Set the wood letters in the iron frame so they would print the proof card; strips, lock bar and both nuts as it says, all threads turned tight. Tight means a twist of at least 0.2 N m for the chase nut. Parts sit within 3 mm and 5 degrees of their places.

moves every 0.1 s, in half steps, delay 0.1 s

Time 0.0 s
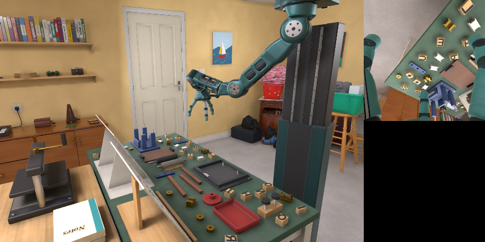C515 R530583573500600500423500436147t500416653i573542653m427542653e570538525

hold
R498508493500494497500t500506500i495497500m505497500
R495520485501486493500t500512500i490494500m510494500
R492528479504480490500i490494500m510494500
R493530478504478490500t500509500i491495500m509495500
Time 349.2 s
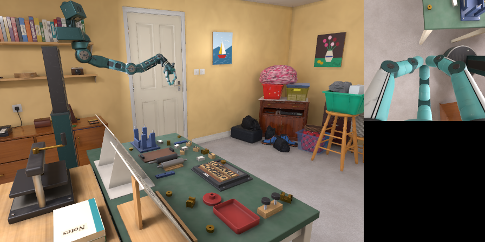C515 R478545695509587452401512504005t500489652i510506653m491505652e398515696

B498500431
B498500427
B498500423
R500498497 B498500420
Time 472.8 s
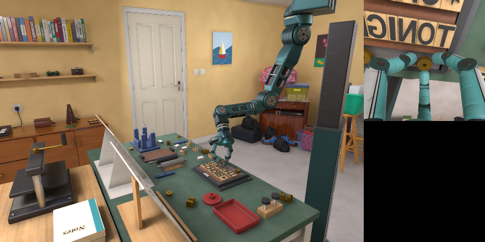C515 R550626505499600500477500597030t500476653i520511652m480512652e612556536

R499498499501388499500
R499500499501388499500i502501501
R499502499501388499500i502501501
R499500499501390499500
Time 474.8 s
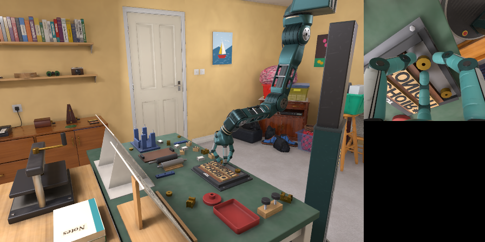C515 R551626505502600501594499466032t500476653i521512653m478513653e623559531

R499500499497400503500
R497498497497430503500t500501500i499499499m501499499
Rt500502498i496498497m504498497
R500502497t500501500i498499500m502499500
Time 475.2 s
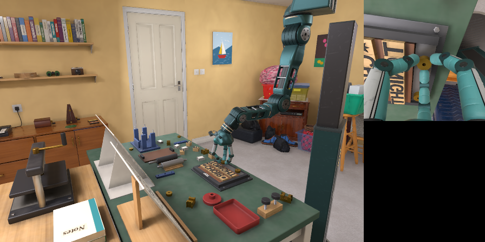C515 R550626505500600500599500515024t500481653i518510652m482511652e627560535

Rt500503499i496497499m504498499
Rt500506499i491495497m507496498
Rt500509496i486492493m512493494
Rt500510495i485491492m513493493
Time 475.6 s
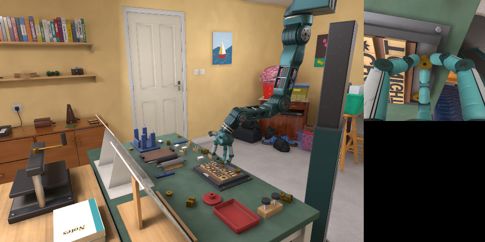C515 R550626505500600500599500515020t500482652i517510652m484509652e627560535

R500502500500508500500t500507497i489494495m509495496
R501502499500540500500t500505498i492496496m506497497
R501500499501574499500i492495496m507496497
R500502500501596499500t500507497i490494495m508496496
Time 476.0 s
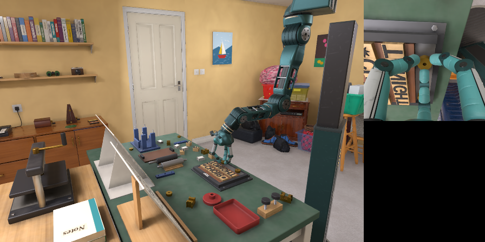C515 R550626504500600500599500488020t500482652i517510652m484509652e626560533

R500502500500606500500i490494495m508495496
R500500500500610500500t500509496i490494495
R500500500501612499500i490493495m509495496
R500500500501612499500
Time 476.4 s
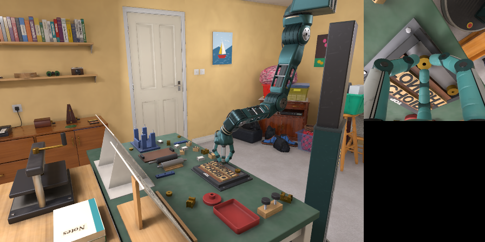C515 R550626504500600499570500429019t500482652i516509652m485509652e620557528

R500500500501612499500i490493495
R499500499501610499500
R500500500501610499500
R501500499501610499500
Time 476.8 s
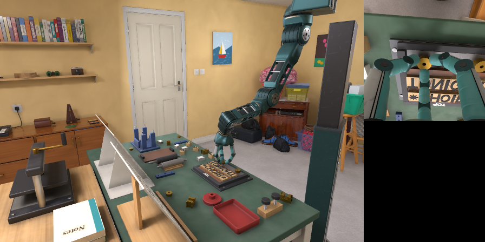C515 R550626505499600500486500401019t500482652i516509652m485509652e602547518

R501500499499610499500i491493496m508495496
R500500500499610499500t500508497i491493496m508495496
R500500500499608499500i492494496m508495496
R500500500500610500500i492494496
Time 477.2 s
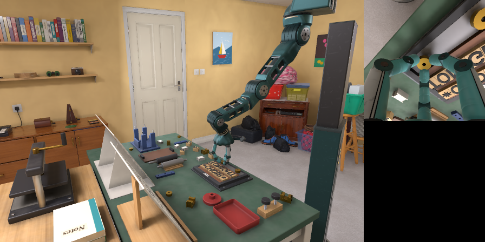C515 R550626505500600500425500433019t500482652i516509652m485509652e592540517

R501500499500610500500i493494496m507495496
R501500499499610499500t500507497i493494496m506495497
R499500499499610499500i494494496m506495497
R499500499497610500500i494494497m506495497
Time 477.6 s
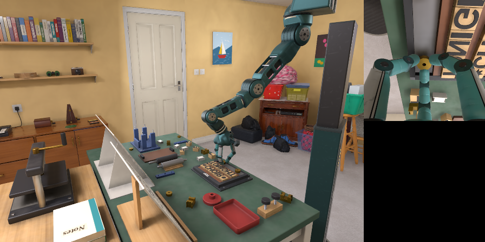C515 R550626505500600501400500507020t500482652i516509652m484509652e588538523

R500500500499610501500i494494497m506495497
R501500499499610501500i494494497m507495496
R500500497499608501500i494494496m507495496
R499500499499608501500i494494496m507494496
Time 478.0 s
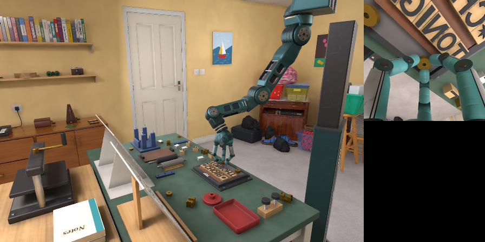C515 R550626505500600500436500577020t500482652i516509652m484509652e599548532

R500500500499610501500i494493496m507494496
R501500499499610501500t500508497i493493496m508493496
R501500499500610500500t500509496i492493495m509493495
R501500499500610500500i492492495m509493495
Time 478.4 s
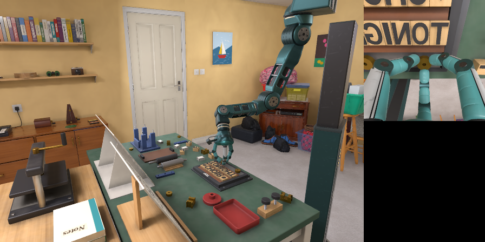C515 R550626505500600500521500598020t500482652i516509652m484509652e617558537

R500500497499608501500t500508497i493493496m508494496
R500500497500580503500t500503499i497497499m503497499
R499500499500538503500t500499500i499500500m499500500
Rt500498500i500500499
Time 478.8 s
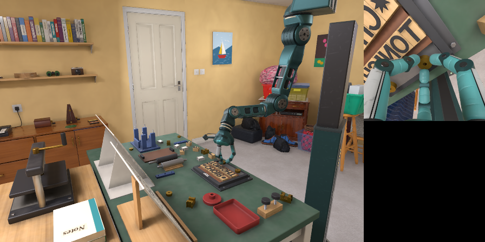C515 R550626504500600499570501572021t500482652i518510653m484510652e625560537

R499502501503498500500t500497500i500500499m498501500
R500502500t500497500i501501499m498501500
Rt500496501i502501500m497502500
Rt500495501i502501500
